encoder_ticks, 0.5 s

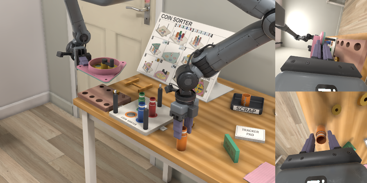R joints 49 54 -124 118 -31 -48 -135, 147 -247 55, 0 0 -100, 100 -1 0, 43. L joints 45 48 -126 59 -43 90 63, 169 309 127, -40 -92 -2, 0 2 -100, 9. Torso joints 692. Base. Camera -777 -927 770, 64 63 -44, 70 -71 2
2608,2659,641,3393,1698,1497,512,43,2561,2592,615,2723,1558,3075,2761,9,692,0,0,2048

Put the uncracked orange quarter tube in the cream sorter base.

2593,2641,637,3356,1730,1510,492,40,2562,2588,608,2719,1565,3087,2758,0,692,0,0,2048
